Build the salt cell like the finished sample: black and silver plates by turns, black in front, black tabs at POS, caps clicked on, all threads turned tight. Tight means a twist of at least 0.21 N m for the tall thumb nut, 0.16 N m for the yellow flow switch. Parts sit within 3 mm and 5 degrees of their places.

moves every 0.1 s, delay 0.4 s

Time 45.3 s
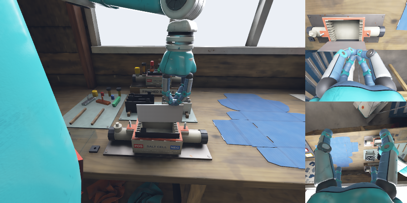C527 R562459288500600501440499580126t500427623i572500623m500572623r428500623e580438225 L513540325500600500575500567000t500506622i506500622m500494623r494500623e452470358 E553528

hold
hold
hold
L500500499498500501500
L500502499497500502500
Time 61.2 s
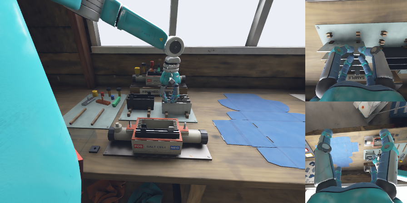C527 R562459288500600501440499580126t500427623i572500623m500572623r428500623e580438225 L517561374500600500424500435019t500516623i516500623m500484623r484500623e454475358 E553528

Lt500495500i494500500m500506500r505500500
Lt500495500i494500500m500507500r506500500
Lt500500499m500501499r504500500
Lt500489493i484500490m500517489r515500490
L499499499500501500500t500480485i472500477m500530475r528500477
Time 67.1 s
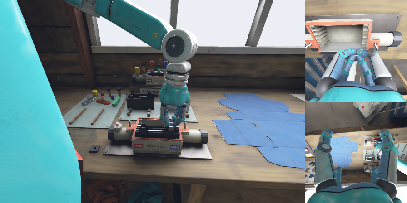C527 R562459288500600501440499580126t500427623i572500623m500572623r428500623e580438225 L513558328496600496576506565002t500508622i508500623m500492624r492500623e456473358 E553528

Lt500504501i506500501m500493500
L499498499m500498501r497500501
L499491499m500500501r500500501
L498484501m500501500
L494482507
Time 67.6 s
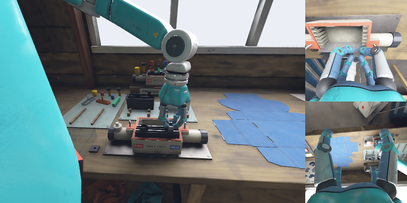C527 R562459288500600501440499580126t500427623i572500623m500572623r428500623e580438225 L513558328496600496576505565019t500516622i515500623m500484623r484500622e456473358 E553528

L488485516r501500500
L478493529
L469499541501500499500i499500500
L465502548t500497499i494500498m500506498r506500498
L464503549501499499500t500499500i499500500m500502500r502500500
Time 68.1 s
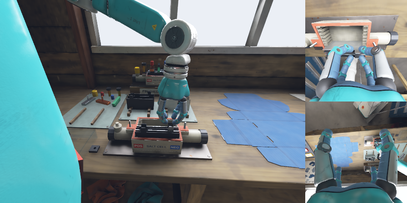C527 R562459288500600501440499580126t500427623i572500623m500572623r428500623e580438225 L512552331496600496576505565022t500517623i517500623m500482623r481500623e451468358 E553528

L465502549501499499500t500497499i495500498m500505498r506500498e471490493
L465502549501499499500t500500501i502500501m500499501r499500501e476490493
L465502548502500499500
L467502545502500499500t500501501
L473501538501500499500
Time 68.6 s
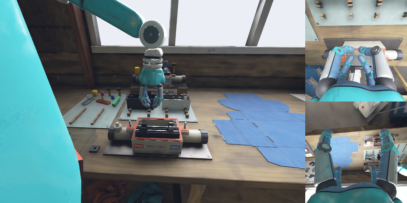C527 R562459288500600501440499580126t500427623i572500623m500572623r428500623e580438225 L495553355498600498575503566018t500516622i515500622m500485622r485500623e431463356 E553528

L479501530501500499500
L485500520
L492499511
L496499505
hold
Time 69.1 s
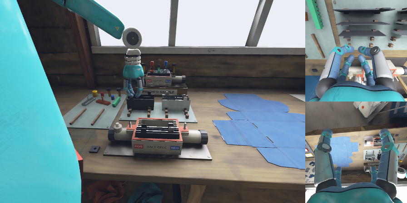C527 R562459288500600501440499580126t500427623i572500623m500572623r428500623e581438225 L478555379499600500575501566018t500516623i516500623m500484623r484500623e423462353 E553528

hold
hold
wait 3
L501499499
hold
hold
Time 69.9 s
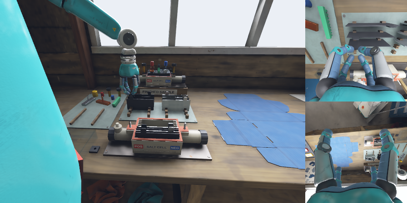C527 R562459288500600501440499580126t500427623i572500623m500572623r428500623e581438225 L475555384499600500575500566018t500516623i516500623m500484623r484500623e422462353 E553528

hold
L499503500500499499500
L499507501
L499510500
L499511500
L499509500
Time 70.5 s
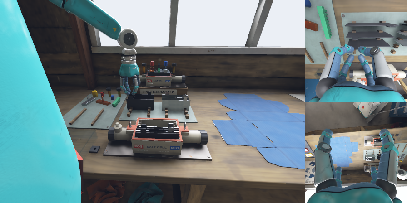C527 R562459288500600501440499580126t500427623i572500623m500572623r428500623e580438225 L475556384500600500575500567018t500516623i516500623m500484623r484500623e423462353 E553528

L499506500
hold
L499500499
Lt500495500i496500500m500504500r505500500
Li495500500m500505500
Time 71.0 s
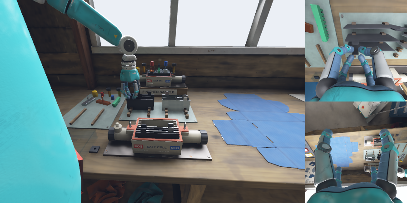C527 R562459288500600501440499580126t500427623i572500623m500572623r428500623e581438225 L475561384500600500574500567018t500516623i516500623m500484623r484500623e424465354 E553528

Lt500494500i494500500m500505500r506500500
Lt500494500i494500500m500505500r506500500
Lt500494500i494500500m500505500r506500500
Lt500497500i494500500m500506500
Lt500498499i497500499m500502499r503500498
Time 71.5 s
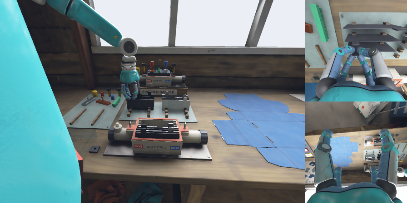C527 R562459288500600501440499580126t500427623i572500623m500572623r428500623e581438225 L475562384500600500574500567011t500512623i513500623m500487623r488500624e424465354 E553528

Lt500488492i484500489m500516490r518500489
Lt500478484i471500476m500528477r530500476
L500499500t500473478i465500467m500535468r537500466
Lt500474479m500533469r535500467
Lt500475480i467500469m500533470
hold
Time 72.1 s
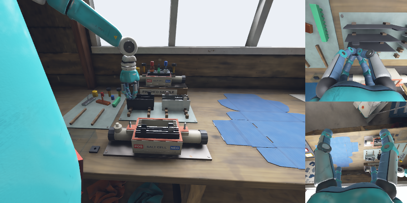C527 R562459288500600501440499580126t500427623i572500623m500572623r428500623e581438225 L475562384500600500574500567001t500507623i507500623m500492623r492500624e424465354 E553528

hold
L500491499
L500482499
L501472495
L503467488
L508472474
L513482460
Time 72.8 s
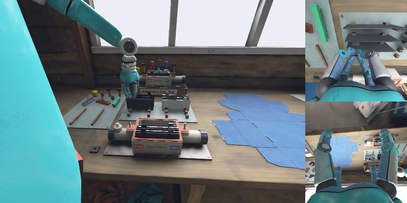C527 R562459288500600501440499580126t500427623i572500623m500572623r428500623e580438225 L475560384500600500574500567000t500506623i506500623m500493622r493500623e423464353 E553528

L517488451
L518491447499500499500
L519492444e506496502
L518492445
L518492449
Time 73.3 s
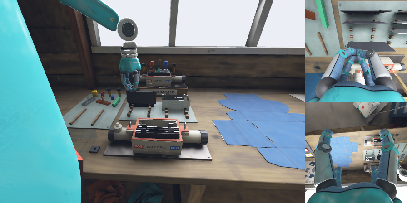C527 R562459288500600501440499580126t500427623i572500623m500572623r428500623e581438225 L480547371500600501574499567000t500506623i506500622m500493622r493500623e419458351 E553528

L516493454
L512496463
L509500472
L505504484
L501506493
